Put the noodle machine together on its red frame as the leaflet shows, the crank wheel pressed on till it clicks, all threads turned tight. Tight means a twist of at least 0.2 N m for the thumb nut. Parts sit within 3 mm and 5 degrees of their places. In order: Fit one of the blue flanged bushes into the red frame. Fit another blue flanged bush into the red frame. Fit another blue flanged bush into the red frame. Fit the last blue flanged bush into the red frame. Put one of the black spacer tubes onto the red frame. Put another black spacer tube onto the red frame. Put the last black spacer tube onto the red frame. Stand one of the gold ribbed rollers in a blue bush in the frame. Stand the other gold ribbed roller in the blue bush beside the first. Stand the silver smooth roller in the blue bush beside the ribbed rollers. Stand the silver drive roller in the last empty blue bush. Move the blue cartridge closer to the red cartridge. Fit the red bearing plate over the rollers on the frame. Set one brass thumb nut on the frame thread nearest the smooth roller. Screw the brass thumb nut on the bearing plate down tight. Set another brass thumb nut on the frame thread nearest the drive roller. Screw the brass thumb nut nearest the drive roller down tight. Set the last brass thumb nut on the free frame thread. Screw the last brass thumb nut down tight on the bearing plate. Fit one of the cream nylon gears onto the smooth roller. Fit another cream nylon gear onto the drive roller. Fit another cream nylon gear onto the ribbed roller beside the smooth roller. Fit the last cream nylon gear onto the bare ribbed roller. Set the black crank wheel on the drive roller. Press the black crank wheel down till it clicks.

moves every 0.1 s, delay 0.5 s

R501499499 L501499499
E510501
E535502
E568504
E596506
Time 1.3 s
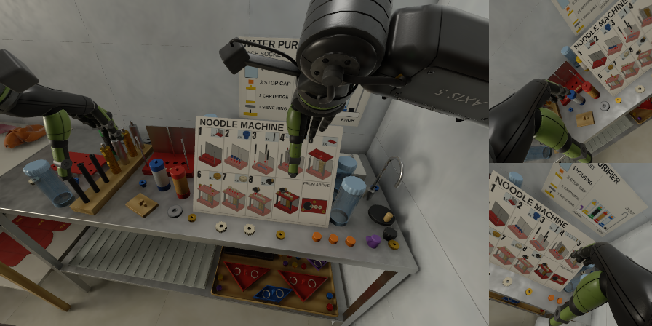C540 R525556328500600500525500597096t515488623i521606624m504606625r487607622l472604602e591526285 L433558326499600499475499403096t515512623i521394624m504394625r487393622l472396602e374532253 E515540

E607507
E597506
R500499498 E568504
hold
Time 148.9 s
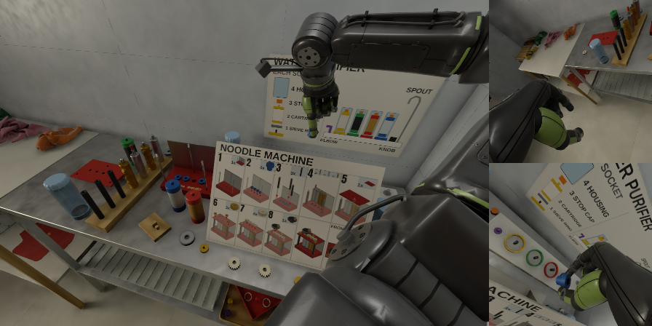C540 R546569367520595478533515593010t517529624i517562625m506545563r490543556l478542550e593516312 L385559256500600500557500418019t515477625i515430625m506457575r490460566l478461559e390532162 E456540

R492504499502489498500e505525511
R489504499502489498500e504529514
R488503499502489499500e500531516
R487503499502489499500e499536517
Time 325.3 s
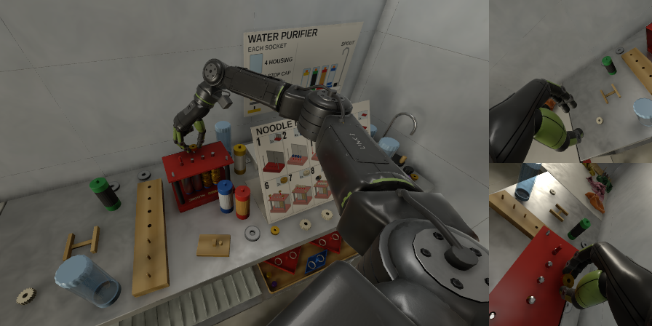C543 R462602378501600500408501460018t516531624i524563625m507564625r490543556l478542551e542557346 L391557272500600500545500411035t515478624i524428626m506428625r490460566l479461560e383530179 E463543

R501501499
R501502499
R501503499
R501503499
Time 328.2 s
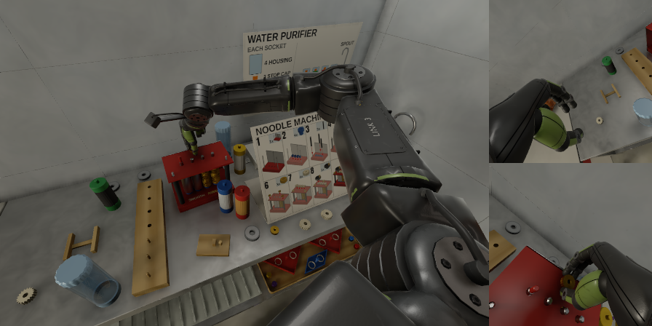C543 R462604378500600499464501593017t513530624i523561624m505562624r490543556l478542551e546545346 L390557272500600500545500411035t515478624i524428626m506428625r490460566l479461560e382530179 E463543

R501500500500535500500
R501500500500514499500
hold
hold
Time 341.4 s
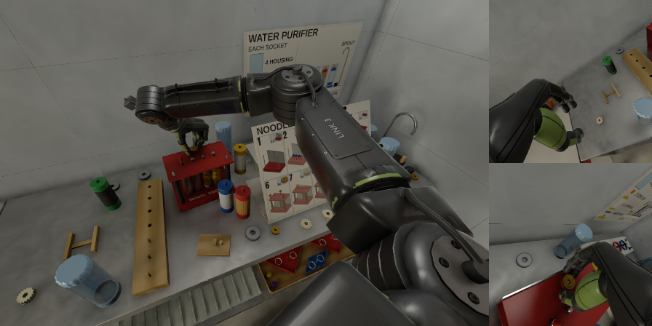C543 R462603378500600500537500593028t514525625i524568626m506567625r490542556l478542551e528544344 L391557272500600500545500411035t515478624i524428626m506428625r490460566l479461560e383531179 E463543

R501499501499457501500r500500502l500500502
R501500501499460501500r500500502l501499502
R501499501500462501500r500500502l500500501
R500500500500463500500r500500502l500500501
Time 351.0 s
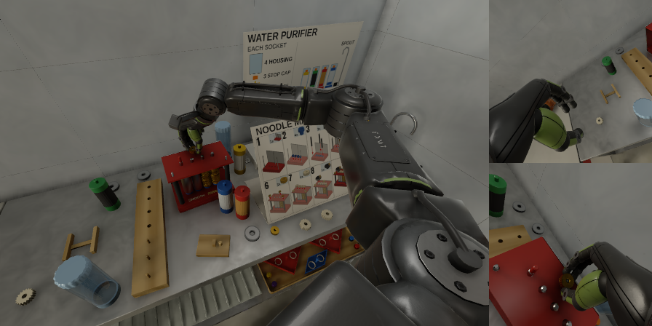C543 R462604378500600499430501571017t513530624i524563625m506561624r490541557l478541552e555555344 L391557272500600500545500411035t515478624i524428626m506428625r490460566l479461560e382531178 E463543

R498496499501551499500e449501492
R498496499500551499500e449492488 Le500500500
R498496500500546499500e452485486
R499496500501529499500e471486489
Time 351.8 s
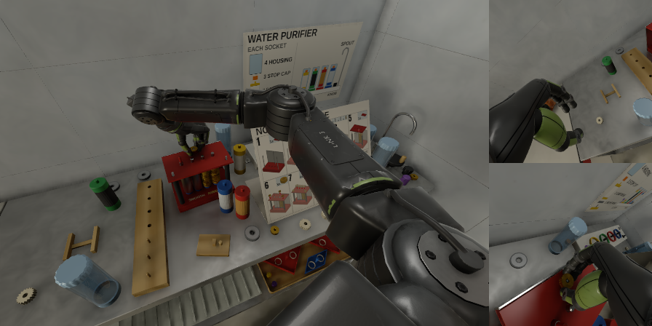C543 R463604378500600499564501577017t514530624i524563625m506560624r490542556l478542551e521553343 L391557272500600500545500411035t515478624i524428626m506428625r490460566l479461560e382531179 E463543

R499496502500492500500t501502500i500499500m500499500e504491500
R499496502500476501500t500499500i500501500m500501500e519485505
R499496501500459501500t500497500i500503500m500504500e535486509
R499497501500450500500t500496500i500504500m500504500e542493510
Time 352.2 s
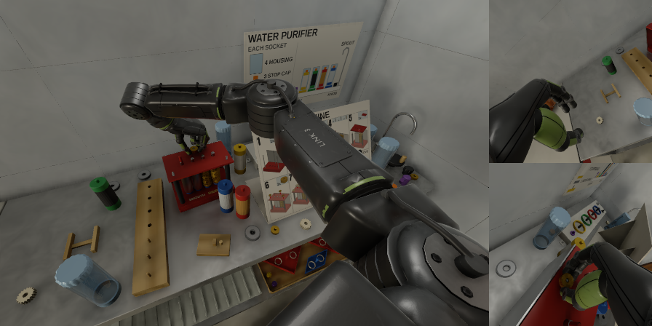C543 R463604378500600500581500558017t514530624i524563625m506561624r490542556l478542551e515550341 L391557272500600500545500411035t515478624i524428626m506428625r490460566l479461560e383531179 E463543

R500499500500449500500
R500498500500449501500i500501500
R502498499501450501500t501500500m500502500r500499501l500499501
R502498499501450501500t501500500r501497503l500500503
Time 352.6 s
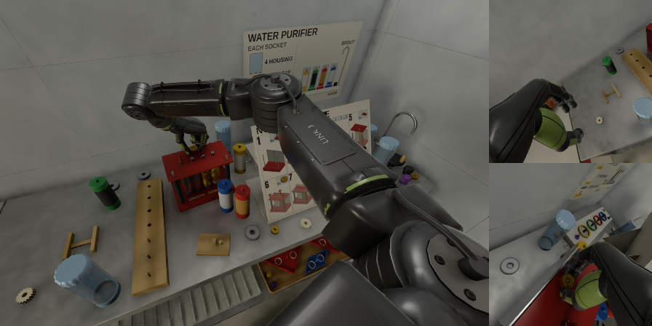C543 R463603378500600500570500571019t513529624i524564625m506562625r490542556l478542551e518546342 L391557272500600500545500411035t515478624i524428626m506428625r490460566l479461560e383530179 E463543

R501499500500450500500t501500500m500502500r500499506l500499504e535505499
R501499501500453500500r500499505
R501499501500456501500i500501500l501498504
R501500500500459501500r500500502
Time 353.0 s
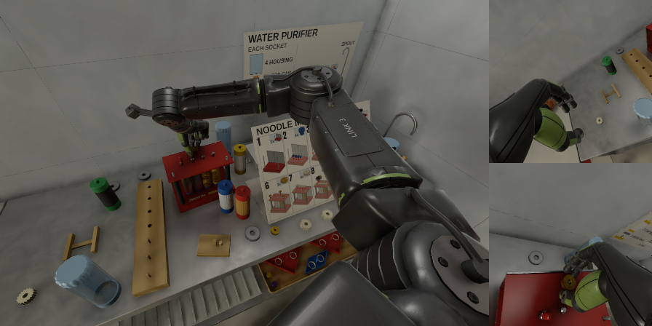C543 R462604378500600499504501600027t513525624i524568625m506566625r490542556l478542551e537545345 L391557272500600500545500411035t515478624i524428626m506428625r490460566l479461560e383531179 E463543

R501499501500461501500r500500502l501499503
R501500500500461500500r500500502
R501499500500460500500r500500502
R500499500500460500500r500500502l500500501e479525502
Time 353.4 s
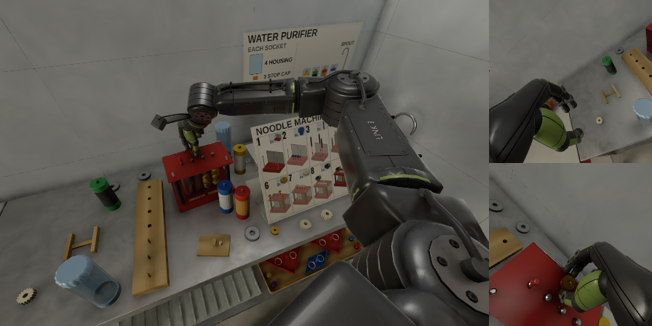C543 R462604378501600500436501577028t514526624i524568625m506568625r490540561l478541555e552548345 L391557272500600500545500411035t515478624i524428626m506428625r490460566l479461560e382531179 E463543

R500500500500457500500
R501502499500453500500
R500499498500454501500
R500499498501460501500
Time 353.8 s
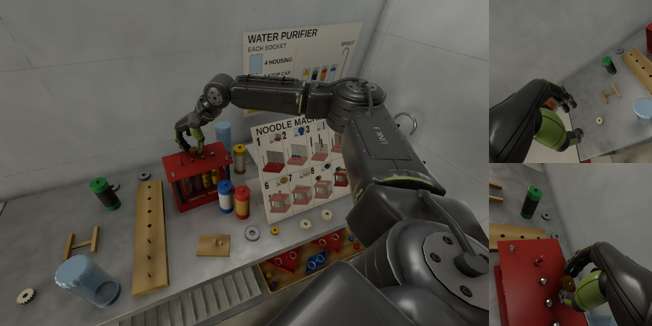C543 R462604378500600500404500528028t515525624i524569625m506568625r490540564l479539559e555552345 L391557272500600500545500411035t515478624i524428626m506428625r490460566l479461560e382531179 E463543

R501500499501466500500
R501500500501473499500
R501500499501486499500
hold
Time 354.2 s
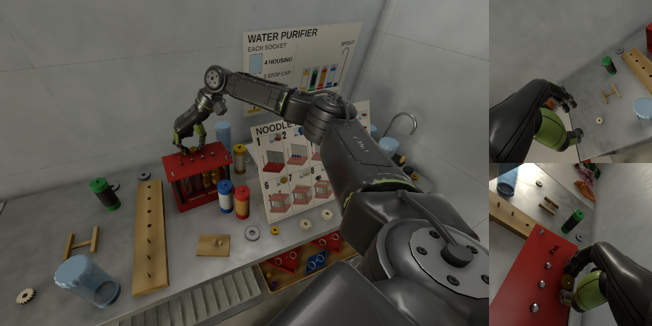C543 R462604378501600499406500466029t515525624i524569625m506568625r490540566l478539560e543560345 L391557272500600500545500411035t515478624i524428626m506428625r490460566l479461560e382531179 E463543

hold
R503500501i500495500m500496500
R503500501500502500500
R502500500500504500500t500499500i500495500m500496500
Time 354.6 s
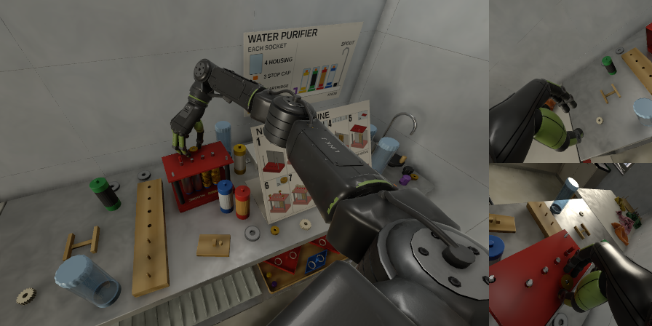C543 R461604378500600499435499424029t515525624i524569625m506568625r490540566l478539560e522558343 L391557272500600500545500411035t515478624i524428626m506428625r490460566l479461560e383531179 E463543

R502500500500507500500i500495500m500496500
R502499500500519500500t500503500i500499500m500499500
R502499500500531500500t501509499i499497499m500498499r500501498l501500498e549504507
R503499500501540500500t501513497i499495498m500497498r500500497
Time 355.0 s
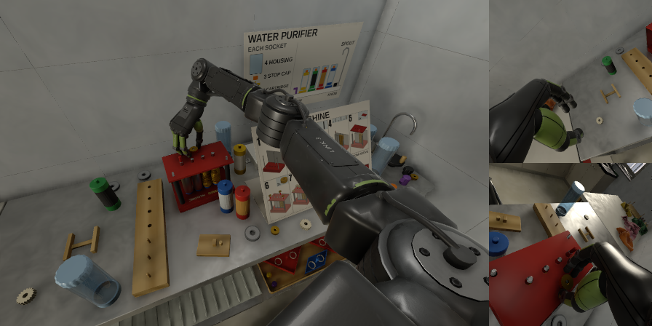C543 R462604378500600500438500422027t515526624i524568625m506567625r490540566l478539560e521558342 L391557272500600500545500411035t515478624i524428626m506428625r490460566l479461560e383531179 E463543

R503499499500546500500r500500497l501500497
R502498499500548501500t502511497i499491497m500495498r500500497
R501498499500545501500t503510498r500500497l501500497
R500498498501541501500t504510498r500500497e523486498
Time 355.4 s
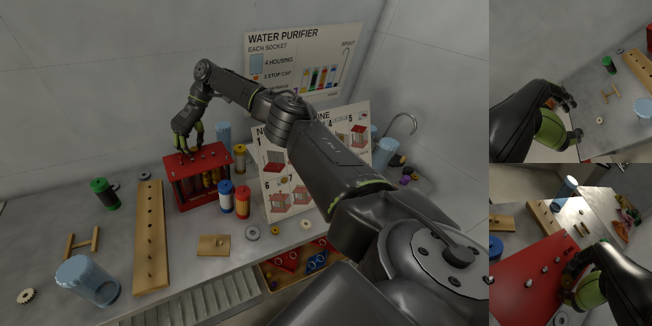C543 R462604378501600500427500432022t515526624i524562626m506562625r490540566l478539560e528560344 L391557272500600500545500411035t515478624i524428626m506428625r490460566l479461560e383531179 E463543

R500497498501541501500i498492498r500500497l500500498
R500497498500541500500t504512497r500501497l500500498
R500497498500542500500e497496501
R500497498500543500500t504511497r500501498l500501498
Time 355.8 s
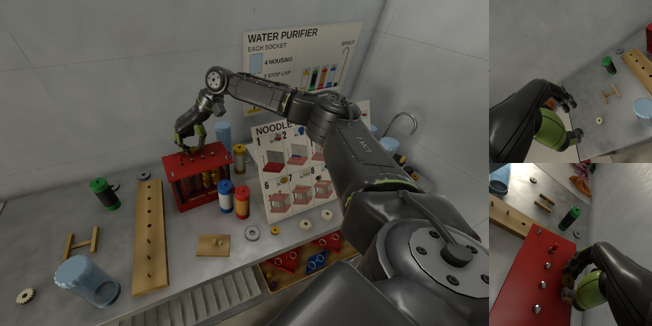C543 R462604378501600500401501489018t513530624i524563625m506562624r490540562l479539557e549559345 L391557272500600500545500411035t515478624i524428626m506428625r490460566l479461560e382531178 E463543

R500497499500546500500
R499497499501549500500
R499497499501551500500t504511497r499501499l500501499e462494502
R499497499501551499500
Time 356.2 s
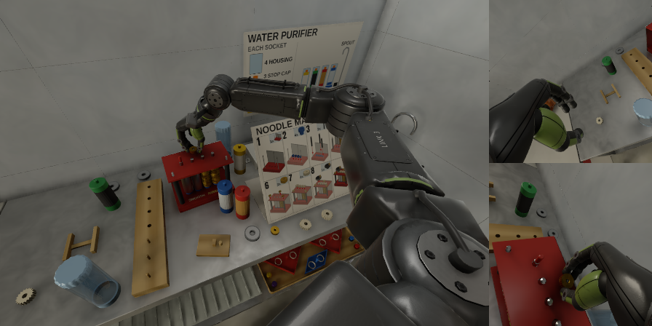C543 R462604378501600500412501548018t513529624i524562625m506561624r490540559l479539554e556554344 L391557272500600500545500411035t515478624i524428626m506428625r490460566l479461560e382531178 E463543

R499497499500551499500
R499497500500551499500t505512497m500496499r500502499l500501499
R500497500500551499500e449502492
R500497499501551499500e450491488 Le500497500
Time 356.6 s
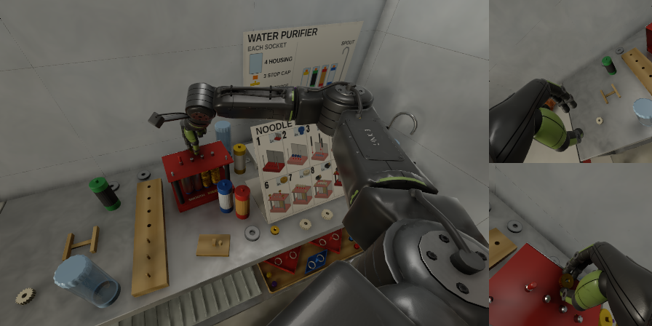C543 R463604378500600499460501592018t514529624i524562625m506561624r490541557l479540552e549553345 L391557272500600500545500411035t515478624i524428626m506428625r490460566l479461560e382530179 E463543

R500497500501545499500e456482486
R500497500501526499500
R500496501500510500500
hold
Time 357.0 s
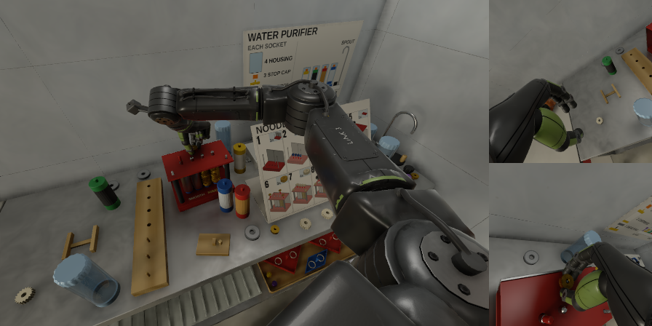C543 R463603378500600499533501594018t514528624i524562625m506561624r490542556l478541551e531552345 L391556272500600500545500411035t515478624i524428626m506428625r490460566l479461560e383530179 E463543

hold
R500497501501497500500t503508498i499495499m500497499
R500497501501491500500t501502500i500499500m500499500e506490501
R500497502501475500500t500498500i500501500m500502500
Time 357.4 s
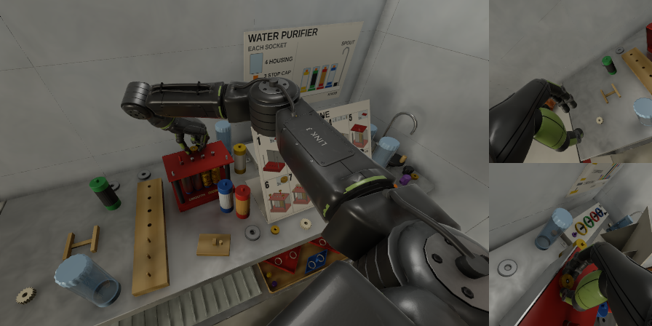C543 R463603378500600500580500560018t514529624i524562625m506561625r490543556l478542550e515549341 L391557272500600500545500411035t515478624i524428626m506428625r490460566l479461560e383530179 E463543

R500497502500459501500t500496500i500503500m500504500e534486509
R501498500500451501500t500496500i500504500m500504500
R501498499500450500500
R501499499500450500500t501500500i500503500m500503500r500499502l500499501
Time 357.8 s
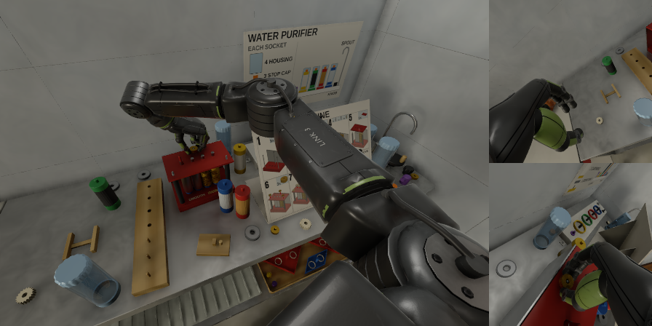C543 R463603378500600500580500559018t514529624i523562626m506561625r490543556l478542550e515549341 L391557272500600500545500411035t515478624i524428626m506428625r490460566l479461560e383530179 E463543

R501499499500450500500r500496504l501498505
R501499500500450501500m500502500r500499505l500499504
R501499500500450501500r500499503l501499506e536505499
R501500500500453501500r500501504
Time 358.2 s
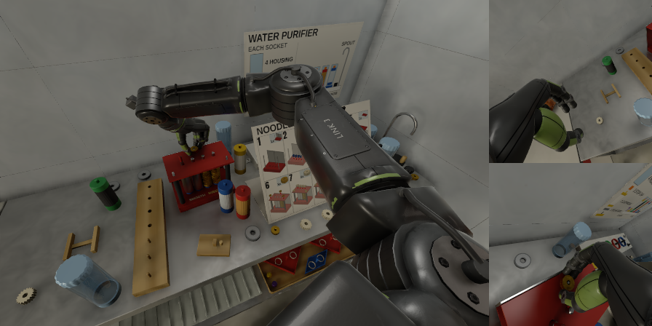C543 R463604378500600500540500592025t514525624i523565626m506565625r490543556l478542550e528544344 L391557272500600500545500411035t515478624i524428626m506428625r490460566l479461560e383530179 E463543

R501499500500456501500r500500504l501499503
R501499500500459500500l500500502
R501499501500462500500r500500502l500500501
R501500500500463500500l500500501
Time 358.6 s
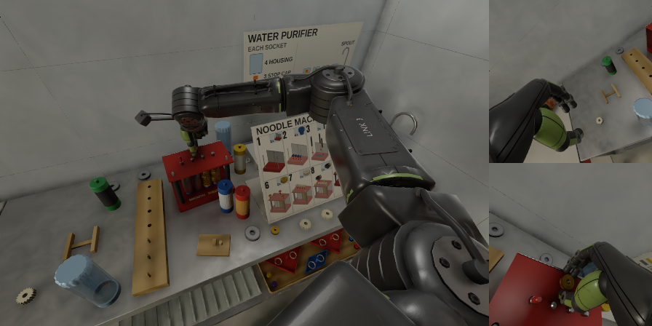C543 R462604378501600500467500594028t515525624i523568626m506568625r490541559l478540554e546546345 L391557272500600500545500411035t515478624i524428626m506428625r490460566l479461560e383530179 E463543

R500499500500462501500r500499501
R500499499500460501500r500499501e481526502
R500500499500457500500e470528502
R501502499500454500500
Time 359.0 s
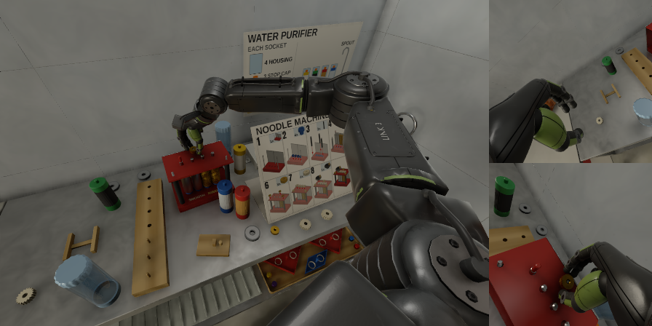C543 R462604378501600500416500554029t515525624i523568626m506568625r490541564l479539558e555548345 L391557272500600500545500411035t515478624i524428626m506428625r490460566l479461560e383530179 E463543

R501500499500454500500
R501500499501459500500
R500500499501464500500
R501501499501471500500t499500500
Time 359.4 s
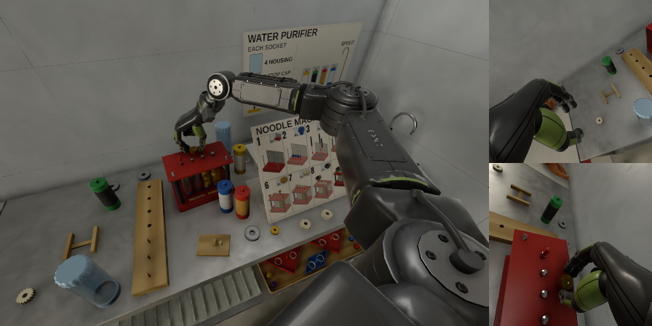C543 R462604378500600500400500500029t515525624i523568626m506568625r490540565l478539559e552556345 L391557272500600500545500411035t515478624i524428626m506428625r490460566l479461560e383530179 E463543

R501501499501485499500
R502500500
hold
hold
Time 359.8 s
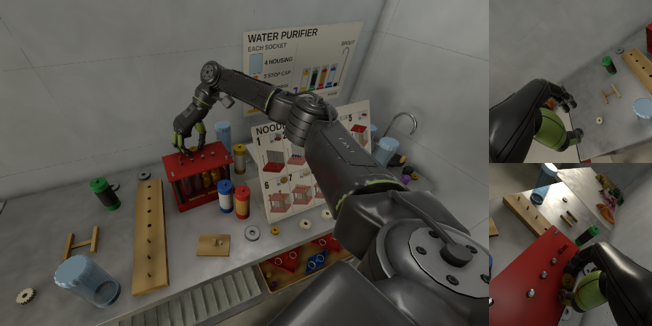C543 R462604378500600500420499441028t516525624i523568626m506568625r490540566l478539559e533560345 L391557272500600500545500411035t515478624i524428626m506428625r490460566l479461560e383530179 E463543

Rt499504500i500494500m500495500
R502500500501502500500
R502501500501504500500t500504500i500493499m500495500
R502501501500507499500t500502500i500498500m500500499
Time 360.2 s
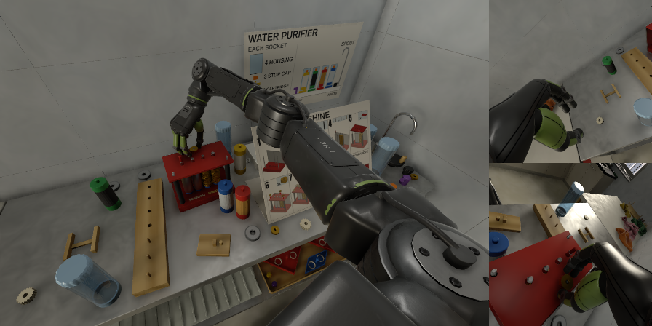C543 R462604378500600499438499422028t516525624i523568626m506568625r490540566l478539559e521558343 L391557272500600500545500411035t515478624i524428626m506428625r490460566l479461560e383530179 E463543

R502500501500519499500t501506499i500497499m500499499r500500499l501500499
R502500500501532500500t502511497i499494498m500497498r500500497l501500497e549506509
R503500500501540500500t502513497i499494498m500496499
R502499500500546500500t503513497i499492498m500495499r500500497l501500497
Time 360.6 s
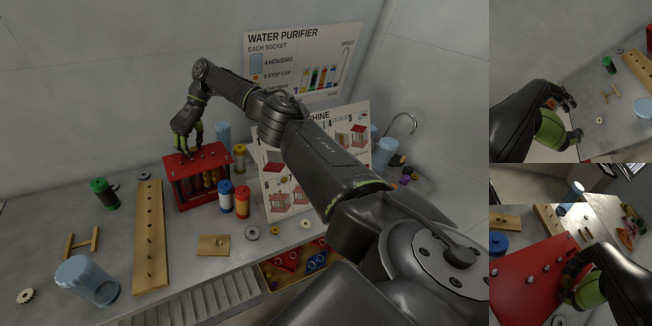C543 R462604378500600500437500422023t515527624i524564626m506564625r490540566l478539559e522558343 L391557272500600500545500411035t515478624i524428626m506428625r490460566l479461560e383530179 E463543

R501499499500548500500t503512497r500500497e545494499
R501499499501545501500t503511497l500500498
R501499499501542501500r500500497l500500498
R500498499500540500500
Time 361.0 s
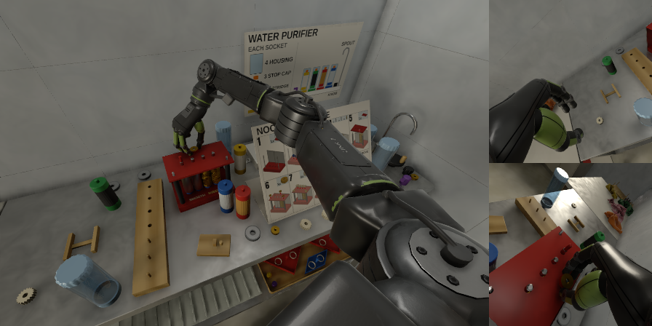C543 R462604378501600500419501442019t514529624i524563626m506562624r490540564l479539558e534560345 L391557272500600500545500411035t515478624i524428626m506428625r490460566l479461560e383530179 E463543

R500498498499540500500t504512497r500501497l500501498
R500498499500542501500
R500498499500544500500
R500498499500546500500t505512497r499501499l500501498
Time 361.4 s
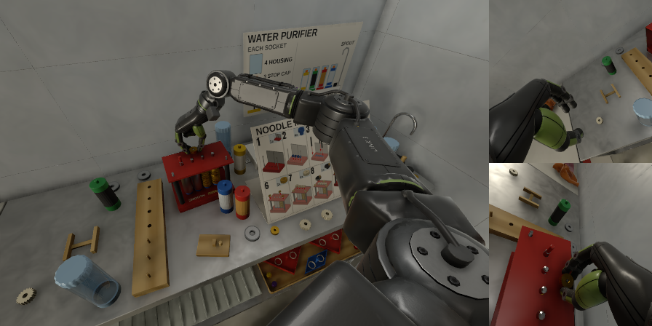C543 R462604378501600500400501505017t514530624i525562626m506561624r490540561l479540555e552558345 L391557272500600500545500411035t515478624i524428626m506428625r490460566l479461560e383530178 E463543

R500498499500549500500
R499498499500551499500
R499498499500551499500r500502499
R499497499500551499500e452498498
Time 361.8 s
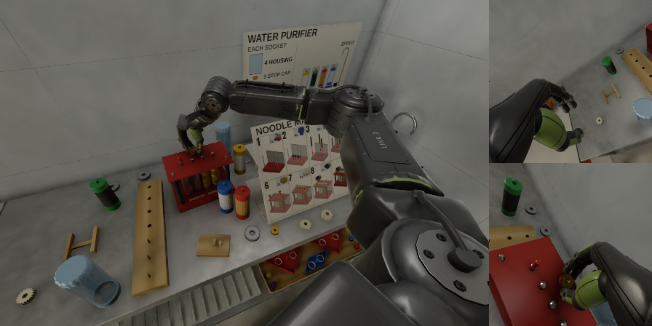C543 R462604378500600500420500560017t514529624i525562626m506561624r490541558l479540553e556555345 L391557272500600500545500411035t515478624i524428626m506428625r490460566l479461560e383530178 E463543

R500497500500551499500
R500498500500552499500e450500492
R500498500500552499500e450492488 Le500502502
R500498500500545499500t507514496i498494498e456483486
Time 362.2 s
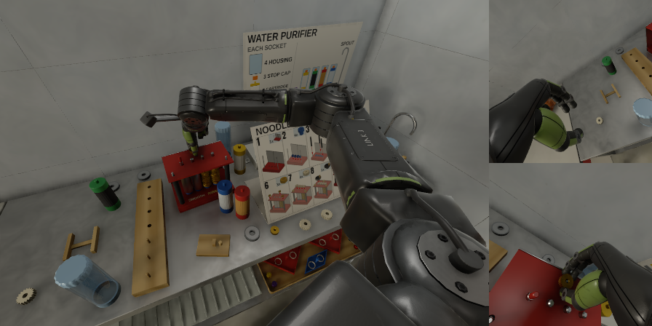C543 R462604378500600500478500598017t514529624i524562626m506560624r490541557l478541551e545554346 L391557272500600500545500411035t515478624i524428626m506428625r490460566l479461560e382530179 E463543

R500497500500527500500
hold
hold
hold
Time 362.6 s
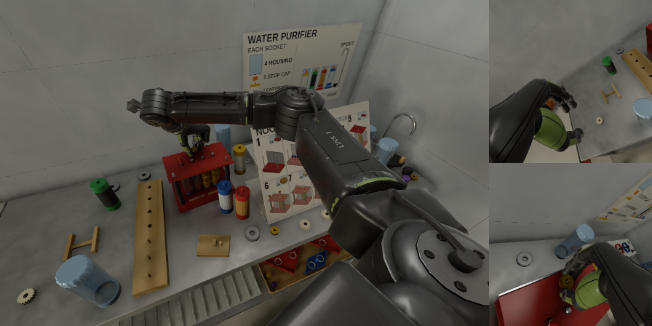C543 R463604378500600500550500586018t513528624i524561625m506560624r490543556l478541551e526555344 L391558272500600500545500411035t515478624i524428626m506428625r490460566l479461560e383530179 E463543

R500497501500498500500t504509498i499495499m500498499
R500498501500492500500t501502500i500499500m500499500e503491501
R500498501500475500500t500498500i500501500m500502500
R500498501499459500500t500497500i500503500m500504500e533487509
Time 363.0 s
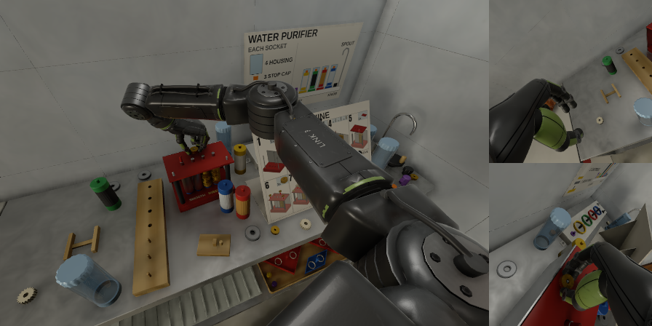C543 R463604378500600500581500559018t514529624i523562626m506561624r490543556l478541551e515551341 L391557272500600500545500411035t515478624i524428626m506428625r490460566l479461560e383531179 E463543

R501499500499451500500t500496500i500504500m500504500
R501498499499449500500i500504500
R502499499499450500500t500499500i500504500m500502500r500499501l500499501
R501499499500450501500r500499502
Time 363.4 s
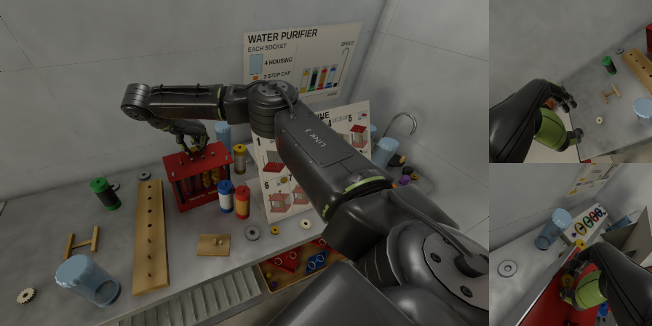C543 R463604378500600501578499563019t514528624i523563626m506561625r490543556l478541551e516549341 L391557272500600500545500411035t515478624i524428626m506428625r490460566l479461560e383531179 E463543

R501499499500450501500t501501500m500502500r500500504l501498505
R501499499500450501500i500500499r500499503e536505499
R501499500500453501500r500497504
R501500500500456501500r500498504l500500502
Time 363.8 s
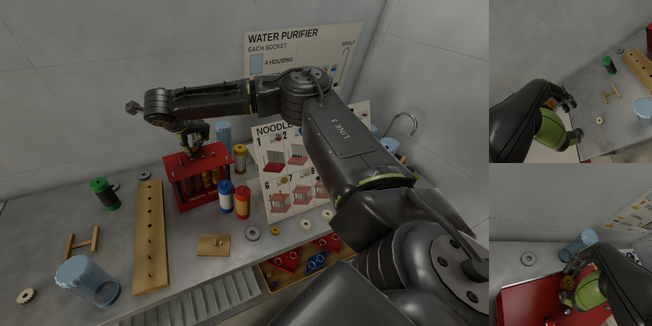C543 R462604378501600500522500597027t514524625i523567626m506566625r490543556l478541551e532545345 L391557272500600500545500411035t515478624i524428626m506428625r490460566l479461560e383531179 E463543

R501500500499460500500r500499503l500500502
R501499501500462500500r500500502
R501499501500462501500r500500502l500500502
R501499500500462501500r500500502
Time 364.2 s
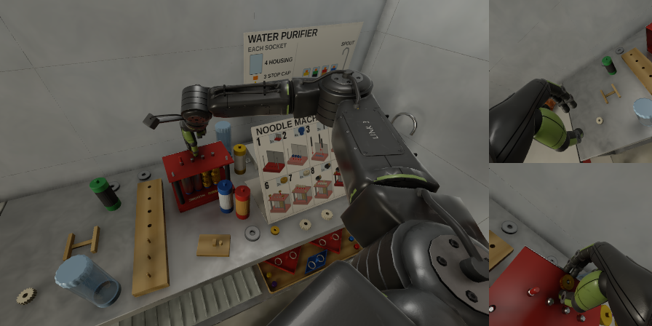C543 R462604378501600500450500587029t514525625i523569626m506568625r490542560l479539555e550548345 L391557272500600500545500411035t515478624i524428626m506428625r490460566l479461560e383531179 E463543

R500499499500460500500l500500502e480525502
R500500499500457500500e469528502
R501502499500453500500
R501500499500454500500l501500500
